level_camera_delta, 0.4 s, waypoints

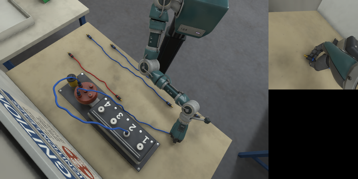R 359 916 140, 8 100 -3, -40 0 -92, 11, tips 15 35 124, 24 61 125, 6 61 124, -10 40 64, -21 39 58. Base. Camera 930, 11 90 42, 99 -12 0

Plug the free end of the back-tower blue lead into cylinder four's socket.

R500501500499500500489t503526489i497487495m499488494r500500495l501500497 B500499500
